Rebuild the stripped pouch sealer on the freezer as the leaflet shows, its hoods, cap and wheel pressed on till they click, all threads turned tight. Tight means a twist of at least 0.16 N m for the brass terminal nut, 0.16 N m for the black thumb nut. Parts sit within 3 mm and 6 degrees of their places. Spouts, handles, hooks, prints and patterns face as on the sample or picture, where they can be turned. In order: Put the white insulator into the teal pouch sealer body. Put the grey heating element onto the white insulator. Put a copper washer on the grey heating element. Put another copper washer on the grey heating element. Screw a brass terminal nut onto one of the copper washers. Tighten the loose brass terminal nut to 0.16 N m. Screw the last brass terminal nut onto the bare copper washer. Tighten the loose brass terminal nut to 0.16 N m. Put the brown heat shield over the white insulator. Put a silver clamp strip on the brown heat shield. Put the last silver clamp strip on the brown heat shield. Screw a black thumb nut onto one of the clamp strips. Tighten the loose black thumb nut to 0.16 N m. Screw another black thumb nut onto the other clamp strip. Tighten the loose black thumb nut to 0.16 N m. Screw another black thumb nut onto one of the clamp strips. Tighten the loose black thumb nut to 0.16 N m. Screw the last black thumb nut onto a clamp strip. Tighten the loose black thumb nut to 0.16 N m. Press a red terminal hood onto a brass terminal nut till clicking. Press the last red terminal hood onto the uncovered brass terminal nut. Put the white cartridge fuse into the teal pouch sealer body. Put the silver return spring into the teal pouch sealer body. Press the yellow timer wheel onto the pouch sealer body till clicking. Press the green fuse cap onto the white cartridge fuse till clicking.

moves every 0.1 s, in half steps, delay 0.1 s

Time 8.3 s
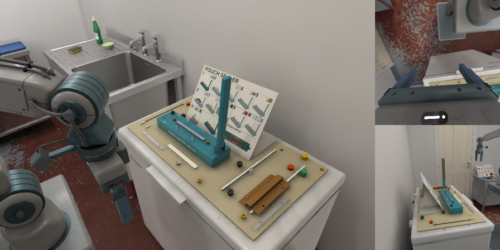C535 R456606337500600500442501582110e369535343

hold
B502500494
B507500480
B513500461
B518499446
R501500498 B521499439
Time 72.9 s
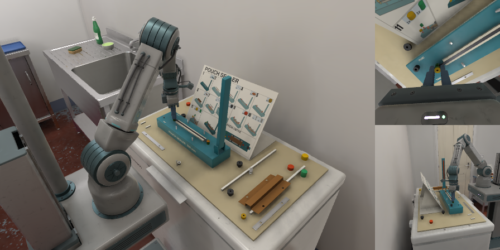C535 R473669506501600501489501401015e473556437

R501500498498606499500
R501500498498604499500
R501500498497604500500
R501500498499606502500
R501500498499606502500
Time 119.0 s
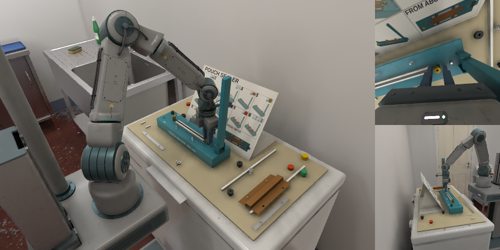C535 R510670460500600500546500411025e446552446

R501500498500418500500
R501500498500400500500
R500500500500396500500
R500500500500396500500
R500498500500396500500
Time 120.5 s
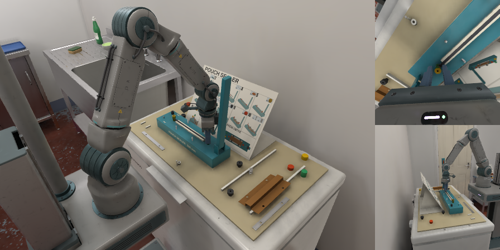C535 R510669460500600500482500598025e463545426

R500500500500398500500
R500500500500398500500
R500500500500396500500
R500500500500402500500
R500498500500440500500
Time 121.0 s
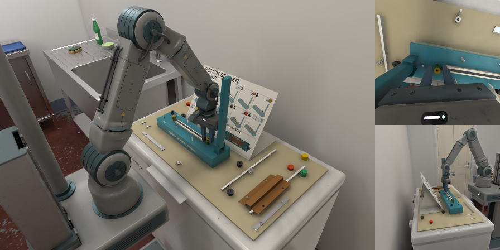C535 R510669460501600500409501542025e468545420

R500500500500480500483
R500500500
hold
hold
R500500500500506500500
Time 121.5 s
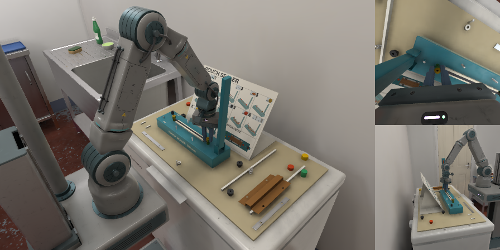C535 R510669460501600500406501534015e469545420

R500500500500542500500
R500500500500582500500
R498500499502602501500
R498500499502604501500
R500500500500604500500
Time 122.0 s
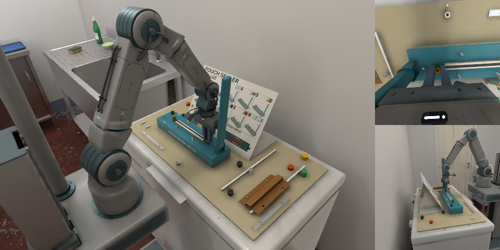C535 R510669460501600500450501587015e465545424

R500500500500604500500
R500500500500604500500
R498500499500604500500
R498500499500604500500
R498500499500604500500
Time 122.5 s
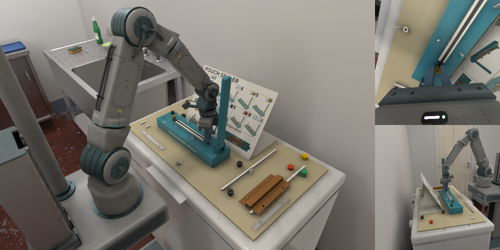C535 R510669460500600500544500590015e460545429

R498500499500604500500
R498500499500604500500
R498500499500604500500
R498500499500604500500
R498500499500604500500
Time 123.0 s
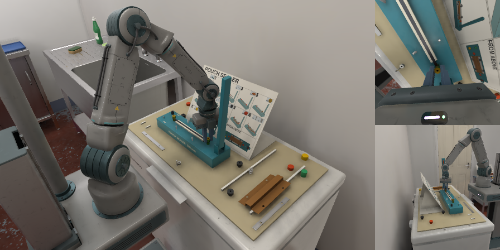C535 R510669460500600500599500514015e455547436

R498500499500604500500
R498500499500604500500
R498500499500604500500
R498500499500604500500
R498500499500596500500
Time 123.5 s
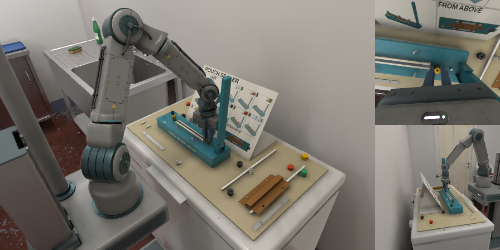C535 R510670460500600500567501425015e449550443

R498500499500560500500
R498500499500522500500
hold
hold
R498500499500498500510
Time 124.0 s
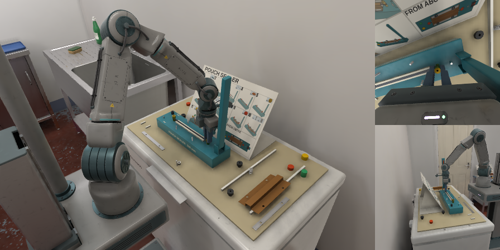C535 R510670460500600500544500410015e447552446

hold
hold
hold
R500500500500492500500
R501500498500456500500
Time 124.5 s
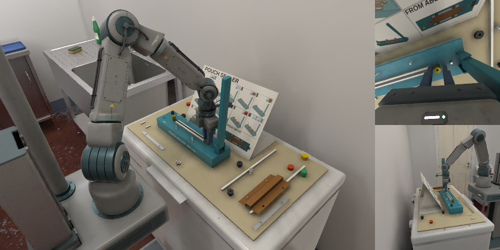C535 R510670460500600500546501411025e447552446

R501500498500418500500
R503498500500400500500
R500498500500396500500
R500500500500396500500
R500500500500396500500
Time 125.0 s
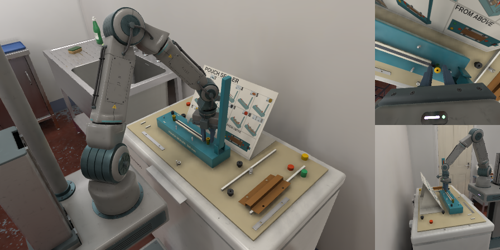C535 R510670460500600500599500489025e453548438

R500500500500396500500
R500500500500396500500
R500500500500396500500
R500498500500396500500
R500500500500396500500
